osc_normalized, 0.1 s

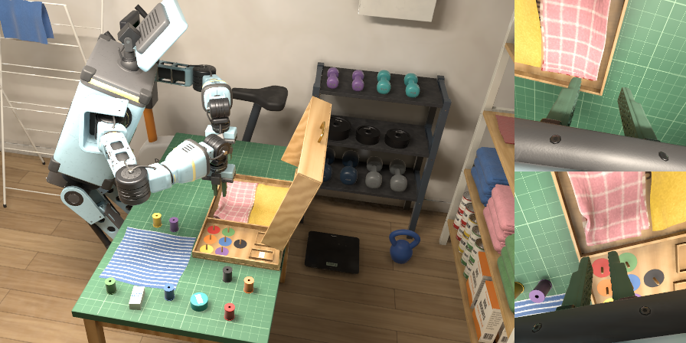R 437 -357 138, 6 12 -99, 97 -23 4, 21. L 447 -161 163, 6 0 -100, -97 23 -6, 46. Base. Camera 429 -1855 1280, 7 82 -57, 100 -6 4

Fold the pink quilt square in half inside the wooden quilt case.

[0.090, -0.022, -0.070, 0.090, -0.009, 0.000, 1.00, 0.000, 0.000, 0.000, 0.000, 0.000, 0.000, 0.16, 0.000, 0.000, 0.000]
